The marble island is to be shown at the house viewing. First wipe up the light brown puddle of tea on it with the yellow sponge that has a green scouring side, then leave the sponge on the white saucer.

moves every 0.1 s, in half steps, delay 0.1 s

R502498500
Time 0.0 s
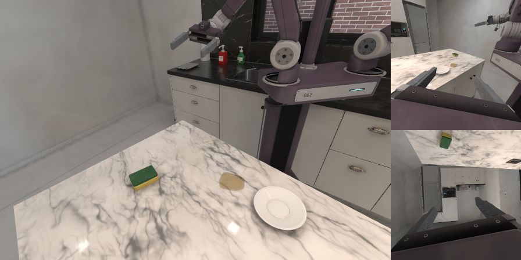C533 R490530424449523417586517451110e569475459 L653576368403525504509516598110e703510403

R502502500 L502504500
R500512500e500514500 L502512500e500514500
R500526500e500530500 L502526500e500526502
R502538500e500540500 L500538500e500540500
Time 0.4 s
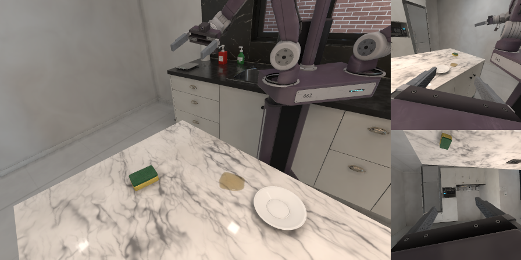C533 R490532424449523417586517452110e569475459 L653578368403525504509516598110e704511403

R502548500e495542503 L500548500e500546498
R500552500e493544504 L500552500e501550496
R500546500e496544501 L502546500e500546498
R501542502e500542500 L502540500e500542500
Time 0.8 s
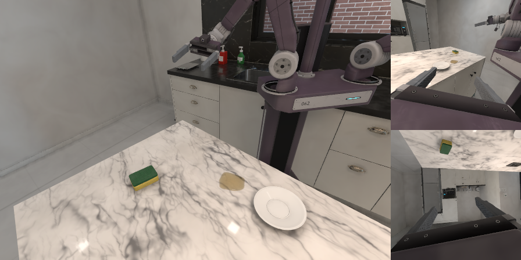C533 R490543424449523417586517451110e568484460 L653588368403525504509516598110e704521402

R501540502e500542500 L501540502e500540500
R502540500e500542500 L500540502e500540500
R500540500e500542500 L500540500e500542500
R500540500e502542499 L500540500e500542500
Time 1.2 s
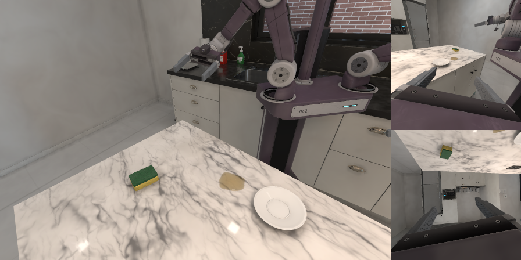C533 R490551424449523417586517452110e568493460 L653597368403525504509516598110e704530402

R502540500e502542500 L502542500e500542500
R502540500e500542500 L502540500e500542500
R502540500e500542500 L502540500e500540500
R500540500e500542500 L500540500e500540500
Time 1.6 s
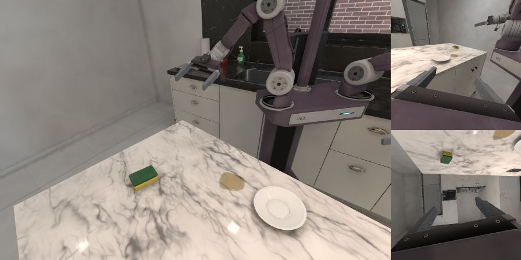C533 R490560424449523417586517452110e568502460 L653606368403525504509516598110e704539402

R500534500e504540499 L500534500e500536502
R501522502e509536496 L500524500e499528506
R501508502
hold
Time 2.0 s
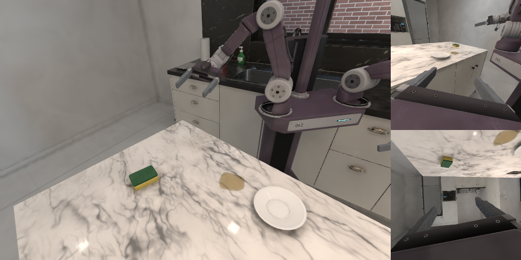C533 R490567424449523417586517452110e569510459 L653612368403525504509516598110e703546403

hold
hold
hold
hold
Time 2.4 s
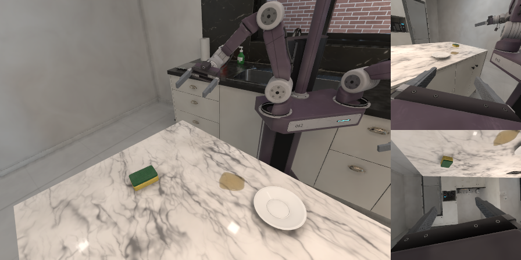C533 R490567424449523417586517452110e569511459 L653612368403525504509516598110e703546403

R499504496503498503500
R498506491507494506500
R493510486512488511500
R488514483517482516500
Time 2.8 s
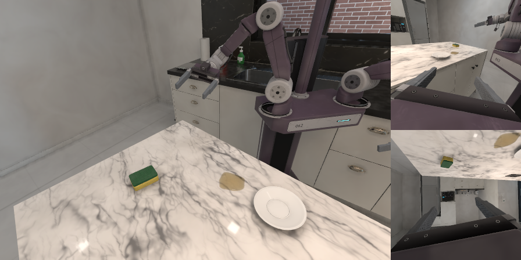C533 R489567423451524416587521455110e568511459 L653612368403525504509516598110e703547403

R487520478520478519500
R487520478522478522500
R487520478524478522500
R485520478524478522500
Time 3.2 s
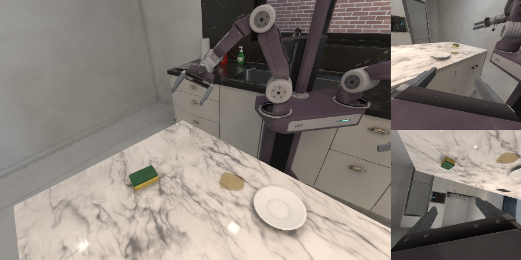C533 R487571419459529414588537471110e563513460 L653612368403525504509516598110e703547403

R485520478522478520500
R485520476522476520500
R487520478524476522500
R487520478524478522500
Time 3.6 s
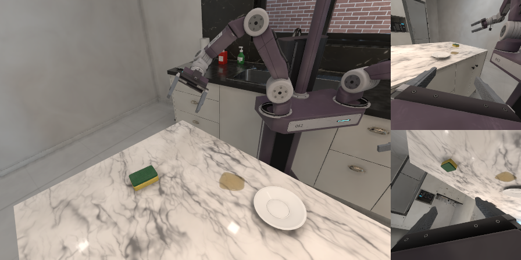C533 R483576414469539413584553493110e556515459 L653612368403525504509516598110e703547403

R487518478522478522500
R484520480522478522500
R484520480522478522500
R484520480522478522500
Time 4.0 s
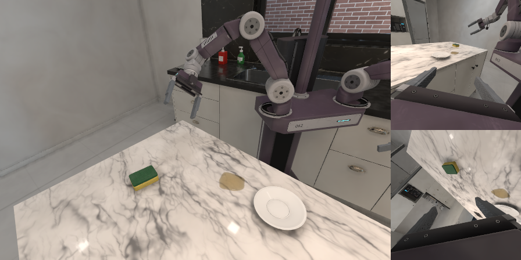C533 R479581409477550416572566520110e551518457 L653612368403525504509516598110e703547403

R484518480524478522500
R484520480524478522500
R484518480522478522500
R484520480522478522500
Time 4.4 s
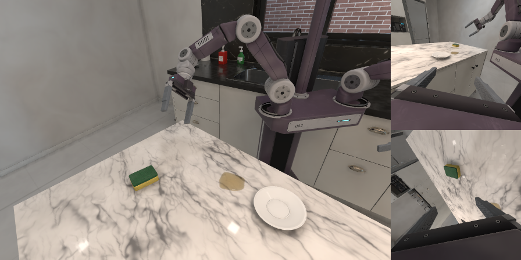C533 R476585404482560422556571543110e547520454 L653612368403525504509516598110e703547403

R482520481524478522500
R484520482524478522500
R484518482522478522500
R484518480522478522500
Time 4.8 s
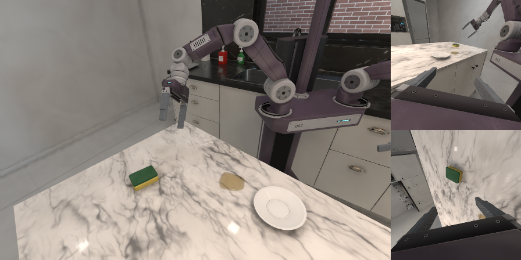C533 R472590400484570431536570562110e543522450 L653612368403525504509516598110e703547403

R482518481522478522500
R482518481524478522500
R482518481524478522500
R482518481522478522500
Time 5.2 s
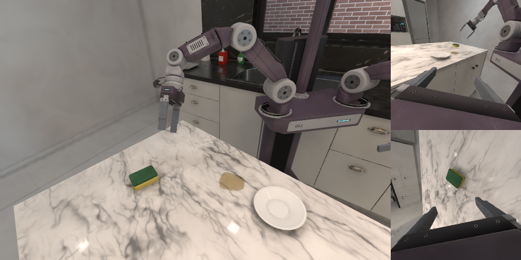C533 R468594396484578439517563576110e540525445 L653612368403525504509516598110e703547403

R482518481522478522500
R482518481524478522500
R481518483524476522500
R479518483522478522500
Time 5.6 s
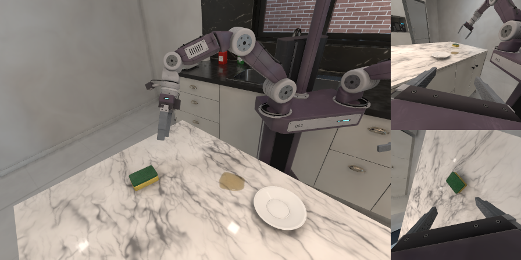C533 R463599391480585451491548587110e538528440 L653612368403525504509516598110e703547403

R480518481522478522500
R478520480522478522500
R478520480524478522500
R478524480524478522500
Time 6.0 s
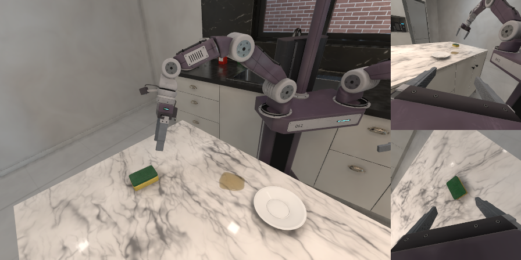C533 R458604387474589462470530590110e536532434 L653612368403525504509516598110e703547403

R476526478522476522500
R473528477522478522500
R471536477520480519500
R470542478517482516500
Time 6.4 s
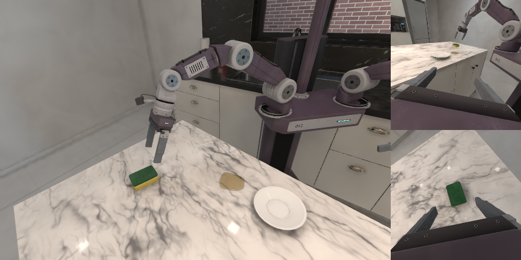C533 R453610382466590472452509587110e534537428 L653612368403525504509516598110e703547403

R477540484510488511500
R486530490504496507500
R495514497
hold
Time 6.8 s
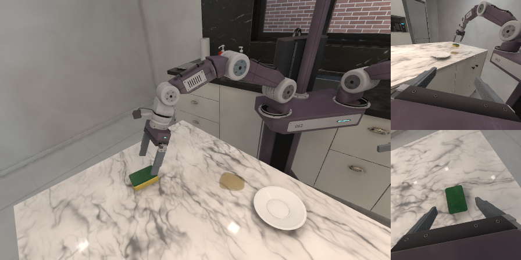C533 R448618378462589476445499584110e530544423 L652612368403525504509516598110e703547403

hold
hold
hold
hold
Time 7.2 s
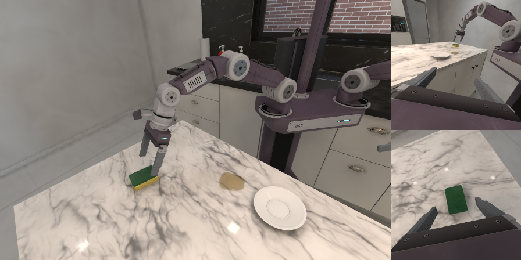C533 R448618378462589476445499584110e530545423 L653612368403525504509516598110e703547403

hold
R503494505
hold
hold
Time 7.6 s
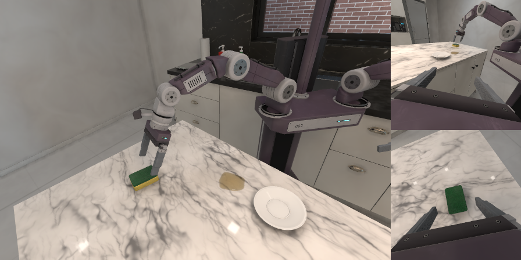C533 R448618378462589475445500584110e530544423 L653612368403525504509516598110e703547403

hold
R498506500500500500497
R493516496500500500491
R488530491
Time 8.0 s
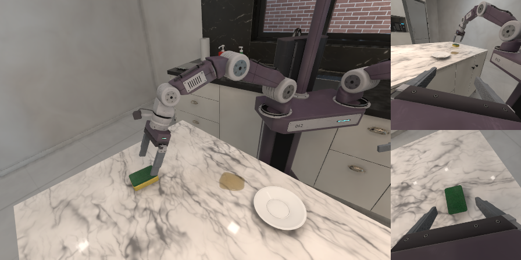C533 R448619378462589476445500584101e530545423 L653612368403525504509516598110e703547403

R484540488498498500493
R480542487
R480540489500498500497
R485532492
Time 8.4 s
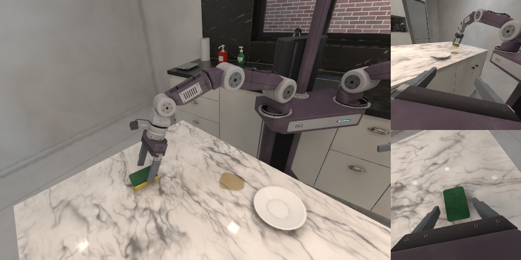C533 R444627375463589475445500583091e526554421 L653612368403525504509516598110e703547403

R491522496500500502460
R494510499
R498504500
hold
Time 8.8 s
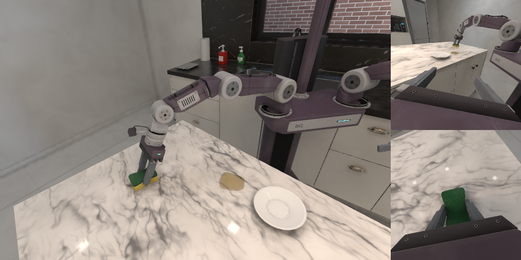C533 R442632374462589475444500583052e524562420 L653612368403525504509516598110e703547403

hold
hold
hold
R504488501 L501498502
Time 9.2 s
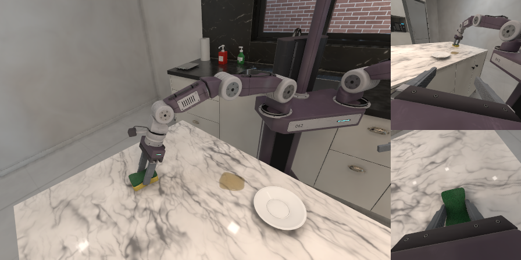C533 R442632374462589475444500583052e524562420 L653612368403525504509516598110e703547403

R508474502
R518452500500494500500
R533438500500488500500
R550446498500480500500
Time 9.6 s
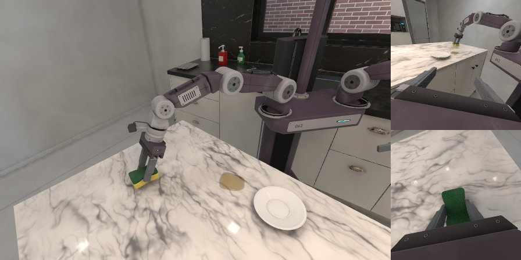C533 R443627374463589474443500582052e525557420 L652612368403525504509516598110e703546403

R561466496500472500500
R566486497500466500500
R567494495500464498500
R569498496500464498500
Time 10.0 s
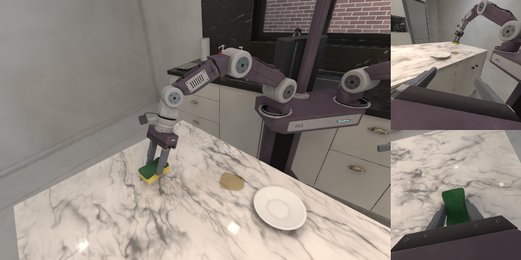C533 R456620373468589467426499568052e532542423 L653612368403525504509516598110e703547403

R569498496499464498500
R569498496499464498500
R571498496500462498500
R571498496500462500500
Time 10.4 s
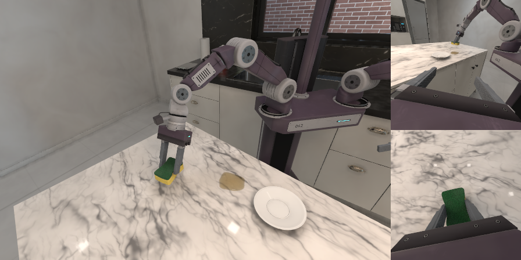C533 R469620371477589460413500549052e537535425 L653612368403525504509516598110e703546403

R571496496500462500500
R569496496500462498500
R571498496500464498500
R573502497500464498500
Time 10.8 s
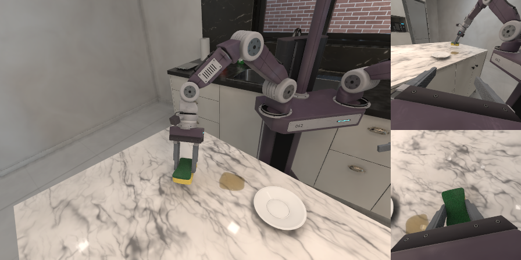C533 R485620370490589456402500520052e541530427 L653612368403525504509516598110e703546403

R577506498500464500500
R579520498500472500500
R577528498498480500500
R558528499
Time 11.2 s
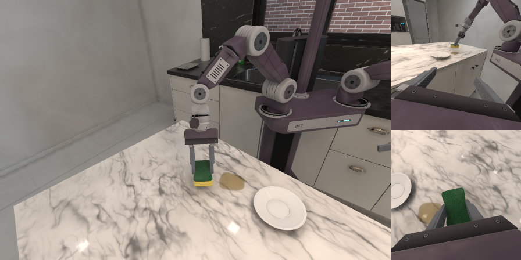C533 R501623369500589455400499498052e545526427 L653612368403525504509516598110e703546403

R535520500500496498500
R516510502
hold
R501498502
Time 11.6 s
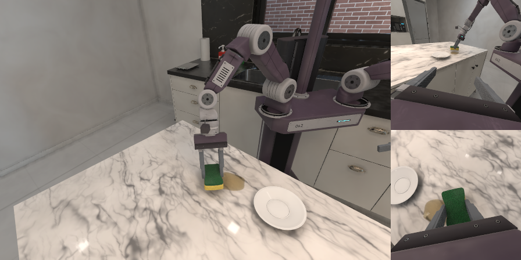C533 R507627369502589455400500495052e547525426 L653612368403525504509516598110e703546403

hold
hold
R508508502
R518520504
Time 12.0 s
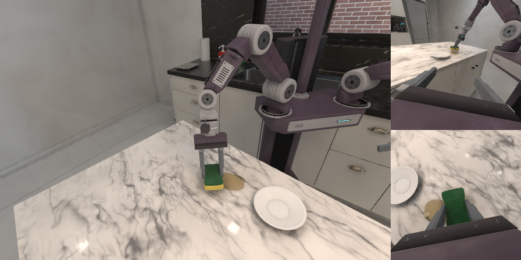C533 R507627369502589455400500495052e547525426 L653612368403525504509516598110e703546403

R528526505
R534526504
R544516504
R552508506
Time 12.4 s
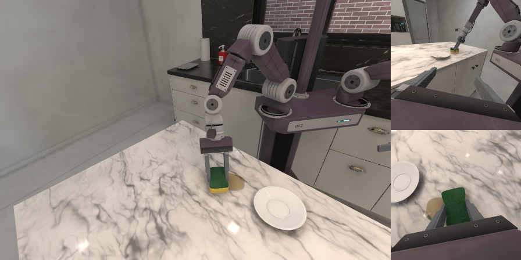C533 R513632369502589454400500495052e548525425 L653612368403525504509516598110e703546403

R556504505
R557504503
R557502503
R557502503
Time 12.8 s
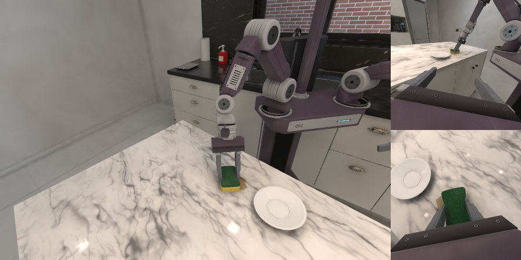C533 R522632369501589454400499495052e553522425 L653612368403525504509516598110e703546403

R557502503
R555502503
R550498504
R544488504
